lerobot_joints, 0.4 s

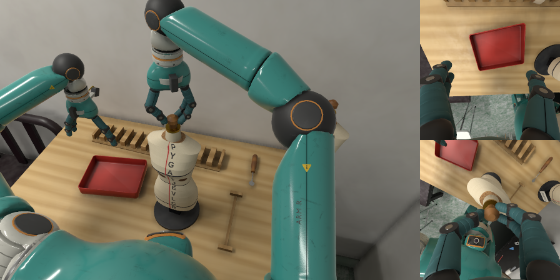R joints 142 25 -81 64 129 -102 125, 384 101 399, 0 0 -100, 63 -78 -1, 18, tips 0 -17 145, 12 17 146, -12 19 147. L joints 62 86 -27 105 -83 108 -54, 419 389 210, 0 0 -100, 0 -100 0, 126, tips 0 75 145, 12 -74 147, -12 -74 147. Torso joints 469. Base. Camera -83 -126 834, 69 19 -70, 31 -95 5
{"right_j1.pos": 141.8, "right_j2.pos": 24.8, "right_j3.pos": -80.8, "right_j4.pos": 64.0, "right_j5.pos": 129.0, "right_j6.pos": -101.6, "right_j7.pos": 124.7, "right_grip.pos": 14, "right_thumb_x.pos": 0.0, "right_thumb_y.pos": -17.0, "right_thumb_z.pos": 145.4, "right_index_x.pos": 11.5, "right_index_y.pos": 17.3, "right_index_z.pos": 146.3, "right_middle_x.pos": -11.5, "right_middle_y.pos": 19.1, "right_middle_z.pos": 146.5, "left_j1.pos": 61.8, "left_j2.pos": 85.5, "left_j3.pos": -27.1, "left_j4.pos": 104.7, "left_j5.pos": -82.6, "left_j6.pos": 107.9, "left_j7.pos": -53.7, "left_grip.pos": 100, "left_thumb_x.pos": 0.0, "left_thumb_y.pos": 75.1, "left_thumb_z.pos": 145.4, "left_index_x.pos": 11.5, "left_index_y.pos": -74.1, "left_index_z.pos": 146.5, "left_middle_x.pos": -11.5, "left_middle_y.pos": -74.1, "left_middle_z.pos": 146.5, "t1.pos": 468.5, "forward.pos": 0.0, "left.pos": 0.0, "turn_left.pos": 0.0}

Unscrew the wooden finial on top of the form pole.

{"right_j1.pos": 141.4, "right_j2.pos": 24.9, "right_j3.pos": -80.1, "right_j4.pos": 64.1, "right_j5.pos": 128.3, "right_j6.pos": -102.0, "right_j7.pos": 121.3, "right_grip.pos": 2, "right_thumb_x.pos": 0.0, "right_thumb_y.pos": 3.0, "right_thumb_z.pos": 136.9, "right_index_x.pos": 11.5, "right_index_y.pos": 3.4, "right_index_z.pos": 141.4, "right_middle_x.pos": -11.5, "right_middle_y.pos": 3.3, "right_middle_z.pos": 140.7, "left_j1.pos": 61.8, "left_j2.pos": 85.5, "left_j3.pos": -27.1, "left_j4.pos": 104.7, "left_j5.pos": -82.6, "left_j6.pos": 108.0, "left_j7.pos": -53.7, "left_grip.pos": 100, "left_thumb_x.pos": 0.0, "left_thumb_y.pos": 75.1, "left_thumb_z.pos": 145.4, "left_index_x.pos": 11.5, "left_index_y.pos": -74.1, "left_index_z.pos": 146.5, "left_middle_x.pos": -11.5, "left_middle_y.pos": -74.1, "left_middle_z.pos": 146.5, "t1.pos": 468.5, "forward.pos": 0.0, "left.pos": 0.0, "turn_left.pos": 0.0}
